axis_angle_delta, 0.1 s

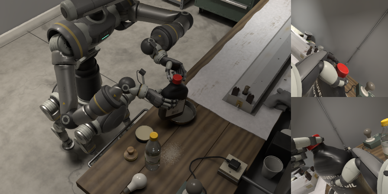R 677 -67 184, 45 83 -32, 88 -47 1, 51, tips 8 6 104, 16 70 105, 2 70 105, -11 70 102, -22 70 92. L 681 -53 277, 66 -69 -31, -72 -69 0, 26, tips 13 -13 104, 13 -66 105, 5 -36 62, -8 -34 56, -18 -33 50. Camera 1106 -824 1106, -41 54 -73, 79 61 1

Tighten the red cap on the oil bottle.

right position: -0.1 0.0 0.1; rotation: -0.36 -0.91 0.21 0.2; gripper: 3.7; thumb: 0.5 3.9 -0.9; index: 0.1 -2.0 -0.3; middle: 0.1 -1.2 -0.2; ring: 0.0 -0.5 -0.1; little: 0.1 -0.2 0.0
left position: 0.0 0.0 0.0; gripper: 2.0; thumb: 0.0 -0.4 0.0; index: 0.0 0.5 0.0; middle: 0.0 0.0 0.1; ring: -0.1 0.0 0.0; little: 0.0 0.0 0.0
